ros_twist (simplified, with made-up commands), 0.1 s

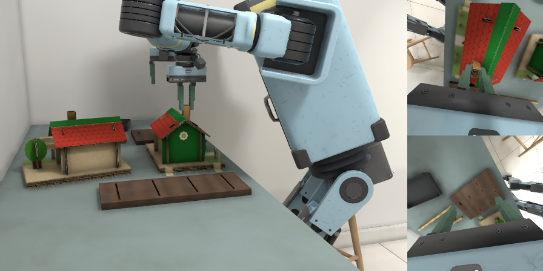R 458 -274 187, -1 0 -100, -100 0 1, 89. L 335 19 147, 0 0 -100, 92 40 0, 20. Base. Camera 130 1233 361, 12 -96 -24, -99 -13 1

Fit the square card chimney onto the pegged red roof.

right_twist: {linear: {x: 0.000, y: 0.000, z: 0.000}, angular: {x: 0.00, y: 0.00, z: 0.00}}
right_gripper: {position: 0.089}
left_twist: {linear: {x: -0.001, y: 0.005, z: 0.000}, angular: {x: 0.00, y: 0.00, z: 0.00}}
left_gripper: {position: 0.031}
cmd_vel: {linear: {x: 0.000, y: 0.000}, angular: {z: 0.00}}
